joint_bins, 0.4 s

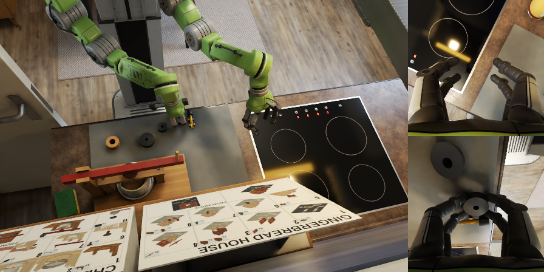R joints -41 -3 55 58 55 -129 -88, 420 140 29, 0 19 -98, -100 5 1, 33, tips 18 -24 147, 18 25 147, -18 24 147, -18 -24 147. L joints 25 -13 79 55 39 -117 130, 554 418 148, 40 18 -90, 43 -90 0, 61, tips 18 39 147, 18 -38 147, -18 -39 147, -18 38 147. Torso joints 772. Base. Camera 934 41 1057, -37 16 -91, 20 97 9

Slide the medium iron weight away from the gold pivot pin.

128 128 128 128 128 128 128 28 128 136 125 128 117 124 128 117 125 128 138 124 128 128 128 128 128 128 128 123 128 128 128 128 128 128 128 128 128 128 128 128 128 128 128 128
